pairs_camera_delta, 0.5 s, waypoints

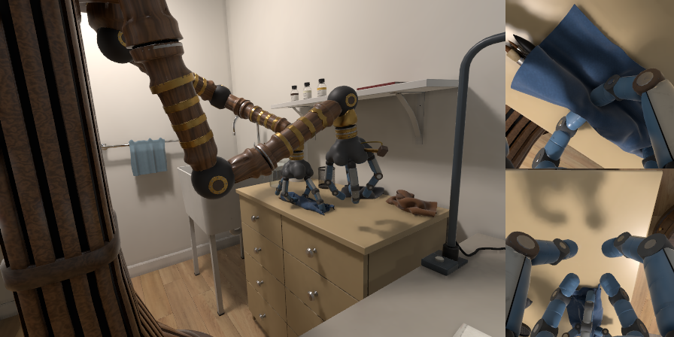R 312 77 785, 22 94 26, -94 14 30, 48, tips 0 -34 178, 34 0 179, 0 34 178, -34 0 179. L 187 139 1050, 7 98 18, 85 -15 51, 8, tips 0 14 163, 138 0 164, 1 -13 159, -132 0 167. Base. Camera 494, -7 -98 -18

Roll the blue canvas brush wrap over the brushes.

R: position x=+0 y=+0 z=+0 rotation rx=+0.1 ry=+0.1 rz=+0.0 grip=+1 thumb thumb_x=+0 thumb_y=+0 thumb_z=+0 index index_x=+0 index_y=+0 index_z=+0 middle middle_x=+0 middle_y=+1 middle_z=+1 ring ring_x=+0 ring_y=+0 ring_z=+0 | L: position x=+0 y=-2 z=+0 rotation rx=+0.1 ry=+0.0 rz=+0.0 grip=-2 thumb thumb_x=+0 thumb_y=-2 thumb_z=-1 index index_x=+1 index_y=+0 index_z=-1 middle middle_x=+0 middle_y=+1 middle_z=+0 ring ring_x=-6 ring_y=+0 ring_z=-5 | base forward=+0 left=+0 turn_left=+0.0
